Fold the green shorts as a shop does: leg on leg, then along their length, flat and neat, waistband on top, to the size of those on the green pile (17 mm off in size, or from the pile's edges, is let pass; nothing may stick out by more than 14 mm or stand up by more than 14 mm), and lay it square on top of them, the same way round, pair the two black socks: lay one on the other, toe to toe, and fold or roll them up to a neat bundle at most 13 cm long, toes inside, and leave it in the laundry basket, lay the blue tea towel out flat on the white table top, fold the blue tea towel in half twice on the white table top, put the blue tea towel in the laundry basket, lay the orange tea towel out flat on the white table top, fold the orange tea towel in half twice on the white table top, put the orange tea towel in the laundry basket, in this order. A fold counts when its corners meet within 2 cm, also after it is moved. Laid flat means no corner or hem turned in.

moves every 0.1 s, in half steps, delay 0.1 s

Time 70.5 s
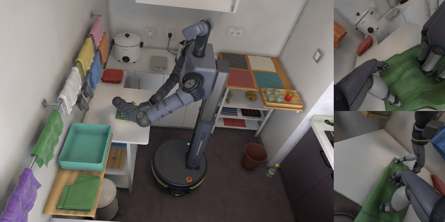C547 R481839552501600500400501500070t515505625i521589625m504589625r488590622l473590609e540801625 L443839563500600500500500400096t515511624i521396625m504396625r488396622l472397603e486766481

Ri501500500 Le535548518
R500500500500500500500t500505500i500495500m500496500r500496500l499497500 L500498500t500497501i500506501m500505500r500504500l500503502e532544519
R502482501499500502500t500507500m500495500r500495500l499496500 L500482500t500489501i500515501m500512500r500512500l500509504e519522507
R506464502498500506500i500495500l499497500 L500462500t500488500m500512500r500512500l500509504e502500494
R510456501499498510500t500502500i500499500m501500500r500494500l499498499 L499442498500496500500t500489500i500511500m500512500r500512500l500507503
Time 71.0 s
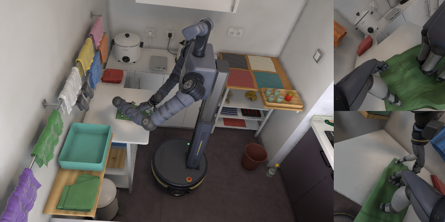C547 R482838551500600500400500500063t515508624i521586625m504586625r488586622l473585610e540801625 L443838563500600500500500400090t515507625i521403626m504401625r488401622l472401605e494777484

R516462500500498515500t501513500i500493500m501497500r500494500l499498498 L502434494500490500500t500490500i500504500m500512500r500511500l500509502
R523476500501498519500t500501500i500498500r500499500l500504498 L506434485502480501500t500495500i500504500m500505500r500505500l500509502
R531490500500496523500t500508500i500496500m500497500r500497500l500499499 L509440474502470501500t500496500i500504500m500505500r500505500l500506501
R537498500498496522500t499494500i500502500r500502500l500502500 L516448459500466500500t500497500i500504500
R541500503498498522500e529500524 L519450447500464500500t500496500
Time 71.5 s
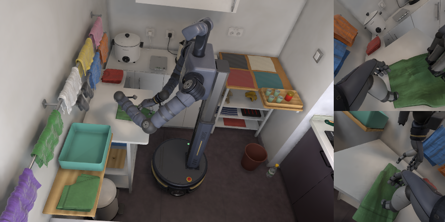C547 R486830552485599499401485498051t515516624i521581625m504582625r488581622l473584609e544801628 L444822560500600500515500401062t515493625i521415626m504415625r488415622l472415609e495774475

R545500504500498523500 L521456437501464498500t501489500i500505500m500503500
R545500504500496521500t500498500 L524460430501466498500t500498500i500501500m499500500e546502438
R545502504500496521500 L525462426501466498500i500499500e563522453
R543502503500496523500 L525464426500466500500m500499500e581554485
R538502504498496522500 L522466427498464499500e591576517
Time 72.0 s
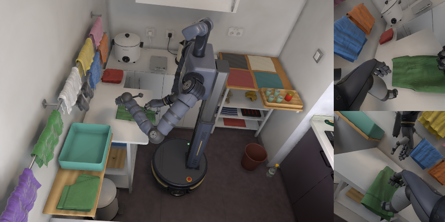C547 R497829553466594498406466495056t515511624i521582625m504582625r488582622l473585609e552801635 L450810543500600501545501411054t515487625i521419626m504418625r488417622l472415609e506775458

R534502505499498520500 L522468429498464499500e588578541
R528504506499498518500 L521470433499464498500e576568554
R521504506499498518500 L519474439499466498500e564556561
R517506505499498518500 L518474443498466499500e551546564
R517508505500498516500 L517474445498466499500e541538563
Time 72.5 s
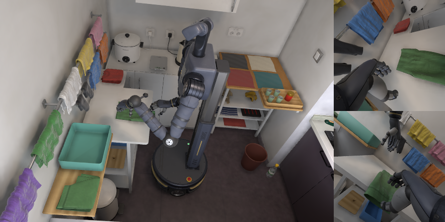C547 R504830554448586496415448494056t515511624i521582625m504582625r488582622l473585609e557800639 L456801525500600501572501431056t515488625i521418626m504418625r488417622l472415609e528793468

R517510505500498515500 L517474445499464498500e531530562
R517512505498498514500 L517474447499464498500e523522560
R515516504498498516500 L519476447500466500500e518518557
R513518504498498516500 L519478447500466500500e513514551
R511518505500500515500 L516480448498466499500e506510547
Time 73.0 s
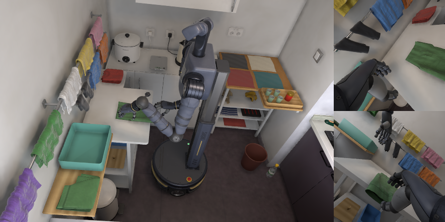C547 R509832555436577494424436493056t515511624i521582625m504582625r488582622l473585609e559799640 L461794509500600501591501458056t515488625i521418626m504418625r488417622l472415609e537800483

R511520505500500515500 L514480448499466498500e498506543
R509520505498498514500 L513484452501472498500e497504534
R507518504498498514500 L508490471500484500500e497502518
R503512503 L503496490
hold
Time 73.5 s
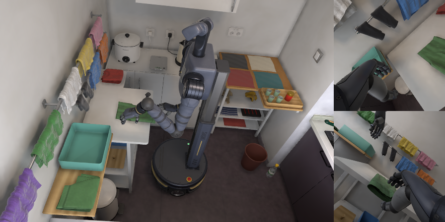C547 R511837556426567492433426493056t515511624i521582625m504582625r488582622l473585609e559800640 L465789497500600501599500484056t515488625i521418626m504418625r488417622l472415609e538802493

R500500500500500500500
L499502502500500500500
hold
R498500501 L499500502
R494500500 L494500500 B498500500
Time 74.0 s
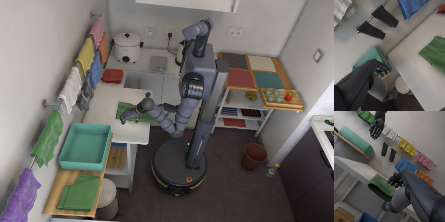C547 R511837556426566492434425493056t515511624i521582625m504582625r488582622l473585609e560800639 L465790497500600501599500484056t515488625i521418626m504418625r488417622l472415609e538802493

R487500501 L487500501 B494500500
R483500502 L484498500 B491500500
R483500502 L484498500 B490500500
R485498500 L485500500 B491500500
R489500501 L490500499 B494500500
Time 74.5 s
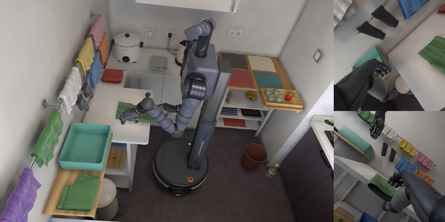C547 R511837556426566492434425493056t515511624i521582625m504582625r488582622l473585609e561800639 L465789497500600501599500484056t515488625i521418626m504418625r488417622l472415609e538801492

hold
hold
R498500499
L500500500
hold
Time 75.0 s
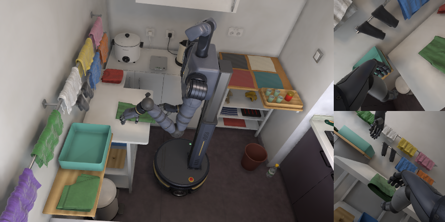C547 R511837556426566492434425493056t515511624i521582625m504582625r488582622l473585609e562800640 L464790496500600501599500484056t515488625i521418626m504418625r488417622l472415609e538801492

hold
hold
hold
hold
L499498502500502500500
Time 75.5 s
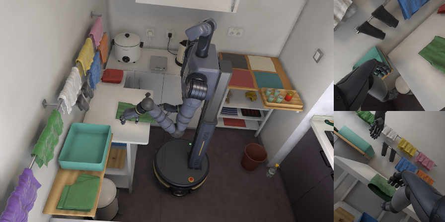C547 R511837556426566492434425493056t515511624i521582625m504582625r488582622l473585609e562800639 L464789496500600501599500484056t515488625i521418626m504418625r488417622l472415609e538801492

L496496505499506502500
L493494511499512504500
L488492515498516506500e494496486
L485488519496522507500e489496478
L485486523495526509500e488494476
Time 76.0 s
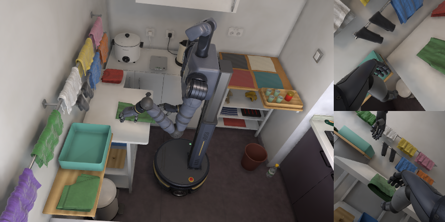C547 R511837556426566492434425493056t515511624i521582625m504582625r488582622l473585609e562800639 L462788499497600499597503474056t515488625i521418626m504418625r488417622l472415609e537801491

L484484529497532512500e486492475
L483482533496536513500e485490473
L484480537496540513500e482488468
L487478540496544513500e479486465
L490478543496546513500e479482463
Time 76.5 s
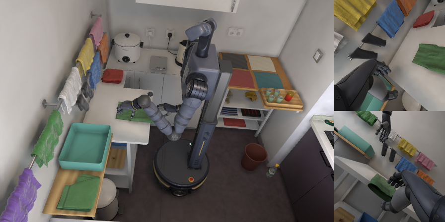C547 R511837556426566492434425493056t515511624i521582625m504582625r488582622l473585609e562800639 L458783507485599498582511444056t515488625i521418626m504418625r488417622l472415609e533798483

L492480545498550516500e478480459
L495480548498552516500e477478454
L501480548500554515500e476474452
L508480546503554513500e478470450
L513480543503554511500e479466449
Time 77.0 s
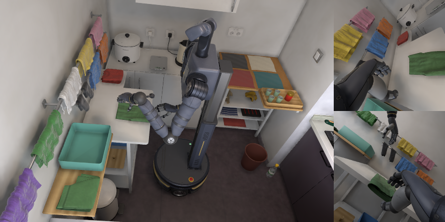C547 R511837556426566492434425493056t515511624i521582625m504582625r488582622l473585609e562800639 L456778520473596506545518413056t515488625i521418626m504418625r488417622l472415609e527792472

L518480540505554512500e479462449
L521482535508552510500e482458445
L525480530511550507500e482454443
L525478521515548504500e484450444
L525476515518542501500e489448443
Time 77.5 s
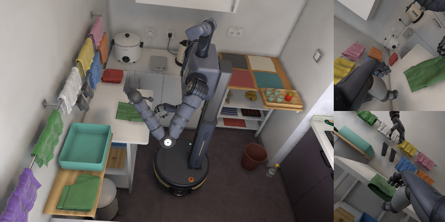C547 R511837556426566492434425493056t515511624i521582625m504582625r488582622l473585609e562800639 L461772530471592525498526403056t515488625i521418626m504418625r488417622l472415609e521782458

L523472508521536500500e493444444
L518468501523530498500e496440445
L512464493526524497500e500438446
L504458487528516495500e504436447
L497454482532506490500e512436449
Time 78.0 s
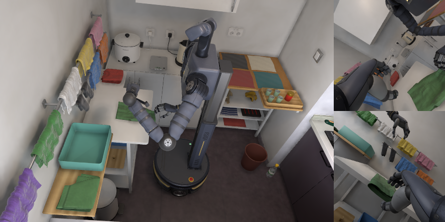C547 R511837556426566492434425493056t515511624i521582625m504582625r488582622l473585609e562800639 L466764532482585550472544415056t515488625i521418626m504418625r488417622l472415609e519766443

L499460487533498480500e519442455
L509474498535490462500e523454463
L516488511536484446500e525464470
L511500511533478432500e526470474
L501510504530472427500e528470474
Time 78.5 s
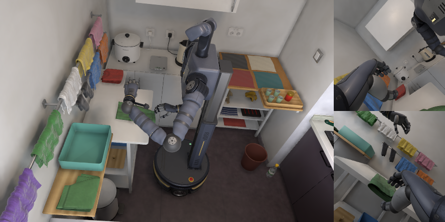C547 R511837556426566492434425493056t515511624i521582625m504582625r488582622l473585609e562800639 L468756532501567574498574433056t515488625i521418626m504418625r488417622l472415609e524752432

L481516495528462429500e527472476
L449510490521452446500e519474483
L422498489510444470500e505476491
L408488487501442490500e495480496
L411490484493444496500e492486498
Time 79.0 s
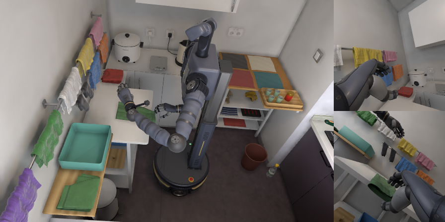C547 R511837556426566492434425493056t515511624i521582625m504582625r488582622l473585609e562799639 L456757530495551586556573461056t515488625i521418626m504418625r488417622l472415609e529745427

L420498476487448494500e492488500
L430510466484452491500
L442518461480456488500e492486500
L453524458477458485500e494486498
L466532457474462480500e494486498
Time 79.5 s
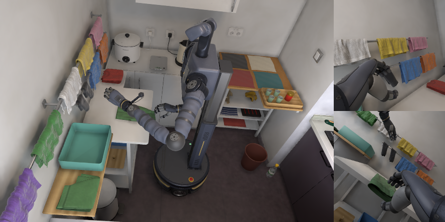C547 R511837556426566492434425493056t515511624i521582625m504582625r488582622l473585609e562800639 L436760521464564568575563480056t515488625i521418626m504418625r488417622l472415609e527741427

L479536457475466479500e494488500
L489540456473472478500e496490499
L500540454471476477500
L508540457471478476500
L516538459474482474500
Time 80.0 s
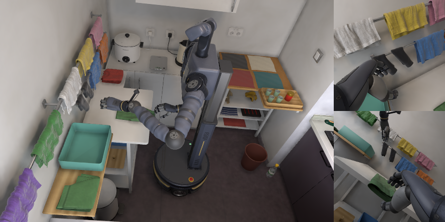C547 R511837556426566492434425493056t515511624i521582625m504582625r488582622l473585609e562800639 L433771508464585540590543490056t515488625i521418626m504418625r488417622l472415609e526737426

L521536462474486474500
L525532463475488477500
L526528468477490477500
L529524471479492478500
L528520474481494480500
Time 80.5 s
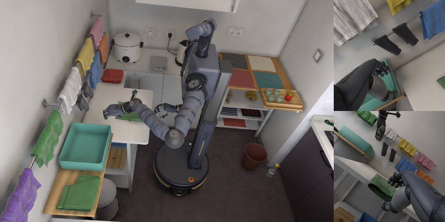C547 R511837556426566492434425493056t515511624i521582625m504582625r488582622l473585609e562800639 L439781497482597516598519495056t515488625i521418626m504418625r488417622l472415609e525735426

L527516476484496481500
L524514480486498484500
L521510483487498486500
L518508486491498489500
L515506492494500492500
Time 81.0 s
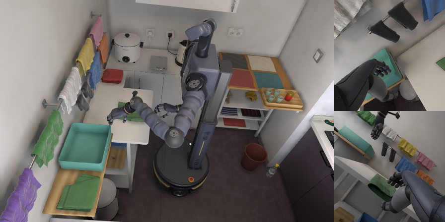C547 R511837556426566492434425493056t515511624i521582625m504582625r488582622l473585609e562800639 L447784491496600503600504496056t515488625i521418626m504418625r488417622l472415609e524734426

L510504494495500495500
hold
hold
L500500500
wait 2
R498500499
R494500500 B498500500
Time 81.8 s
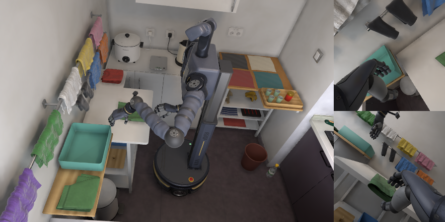C547 R511837556426566492434425493056t515511624i521582625m504582625r488582622l473585609e562800639 L448785490500600500600500497056t515488625i521418626m504418625r488417622l472415609e525733426

R489500501 B495500500
R485500502 B492500500
R483498502 B490500500
R479498502 B488500500
R475500501 B486500500
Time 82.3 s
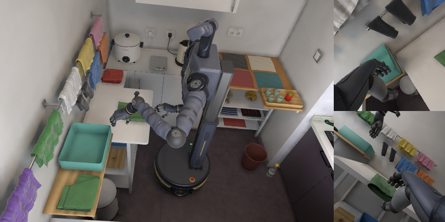C547 R510837556426566492434425493056t515511624i521582625m504582625r488582622l473585609e563800639 L451785490500600500600500497056t515488625i521418626m504418625r488417622l472415609e528733426

R470500502 B485500500
R470500502 B485500500
R470500502 B485500500
R470500502 B485500500
R473500501 B486500500
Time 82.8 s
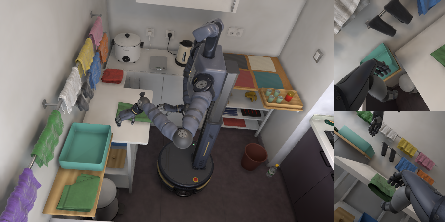C547 R511837556426566492434425493056t515511624i521582625m504582625r488582622l473585609e568799639 L459785489500600500600500497056t515488625i521418626m504418625r488417622l472415609e535733425

R477500502 B488500500
R481498501 B490500500
R485500502 B492500500
R489500501 B495500500
R494500500
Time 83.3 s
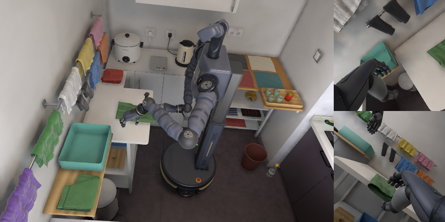C547 R511837556426566492434425493056t515511624i521582625m504582625r488582622l473585609e571799639 L465785489500600500600500497056t515488625i521418626m504418625r488417622l472415609e541733425

hold
hold
hold
hold
R496502501
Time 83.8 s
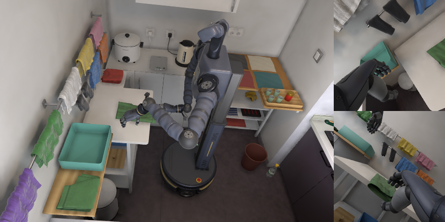C547 R510837556426566492434425493056t515511624i521582625m504582625r488582622l473585609e571799639 L466785489500600500600500497056t515488625i521418626m504418625r488417622l472415609e542733425

R490508499
R484512500
R479512500
R475510501
R473506499
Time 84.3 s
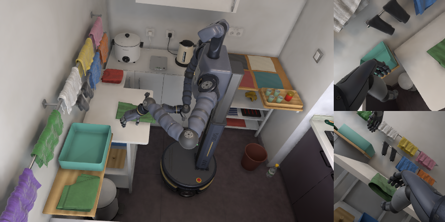C547 R507839556426566492434425493056t515511624i521582625m504582625r488582622l473585609e570799638 L466785489500600500600500497056t515488625i521418626m504418625r488417622l472415609e542733425

R473504499
R473502499
R477502500
R485500500
R494500500
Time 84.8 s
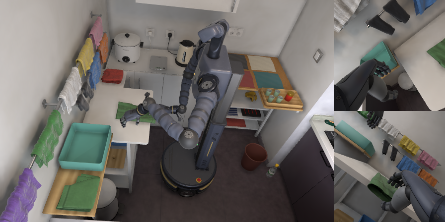C547 R500841556426566492434425493056t515511624i521582625m504582625r488582622l473585609e567799636 L466785489500600500600500497056t515488625i521418626m504418625r488417622l472415609e542733425

hold
hold
hold
Rt500505500i500495500m500495500r500495500l500495500
hold
Rt500505500i500495500m500495500r500495500l500496500
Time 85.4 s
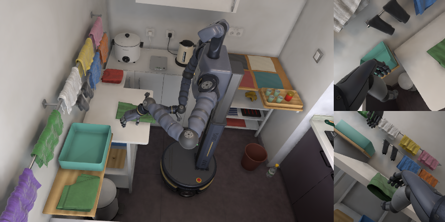C547 R499841556426566492434425493051t515513624i521580625m504579625r488580622l473582609e566799636 L466785489500600500600500497056t515488625i521418626m504418625r488417622l472415609e542733425

Rt500504500i500495500m500495500r500495500l500496500
Rt500504500i500495500m500495500r500495500l500495500
Rt500504500i500495500m500495500r500495500
Rt500504500i500495500m500495500r500495500l500496500
Rt500504500i500495500m500495500r500495500l500495500
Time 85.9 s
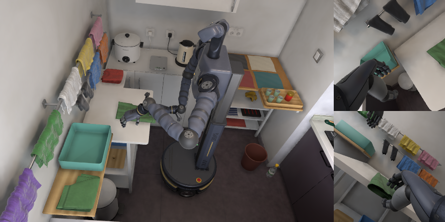C547 R499841556426566492434425493038t515519624i521572625m504572625r488572622l473575609e566799636 L466785489500600500600500497056t515488625i521418626m504418625r488417622l472415609e542733425

Rt500504500i500495500m500495500r500495500
Rt500504500i500495500m500495500r500495500l500495500
Rt500505500i500495500m500495500r500495500l500495500
Rt500505500i500495500m500495500r500495500l500495500
Rt500505500i500495500m500495500r500495500l500495500
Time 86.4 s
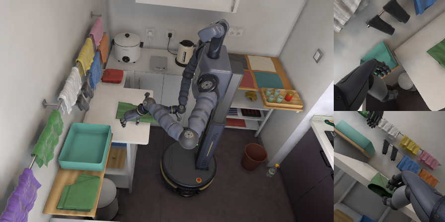C547 R499841556426566492434425493024t515525624i521564625m504564625r488564622l473567609e566799636 L466785489500600500600500497056t515488625i521418626m504418625r488417622l472415609e542733425

Rt500505500i500495500m500495500r500495500l500495500
Rt500505500i500495500m500495500r500494500l500495500
Rt500505500i500494500m500495500r500494500l500495500
Rt500506500i500494500m500495500r500494500l500495500
Rt500506500i500494500m500495500r500494500l500495500
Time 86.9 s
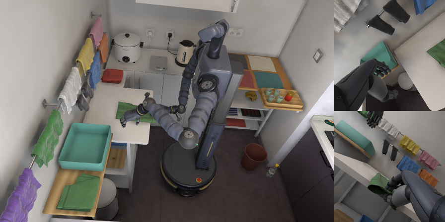C547 R499841556426566492434425493010t515532625i521557626m504557626r488556622l473560609e566799636 L466785489500600500600500497056t515488625i521418626m504418625r488417622l472415609e542733425

R500500500t500507499i500493499m500494499r500494500l500495500
Rt500507499i500491498m500493499r500494499l500495500
Rt500504499i500493498m500493499l500494500
Rt500505499i500495499m500497499l500495500
Rt501516496i499490497m500494497
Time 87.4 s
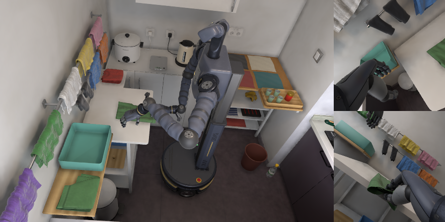C547 R499840556425566492434425493005t515532626i521552626m504553627r488548622l472551610e566799636 L466785489500600500600500497056t515488625i521418626m504418625r488417622l472415609e542733425

Rt502526491i498486495m500492496
Rt503531487i498482492m501490494
Rt503530487i498481492
Rm501490495
hold
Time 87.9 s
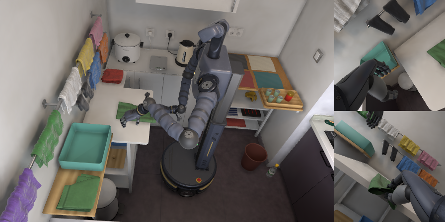C547 R499840556425566492434425493002t515537625i521554627m505553626r488548621l473549610e566799636 L466785489500600500600500497056t515488625i521418626m504418625r488417622l472415609e542733425

hold
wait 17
R500496500501500496500
R500488500502500494500
R500476500500502492500
R502466501501502490500
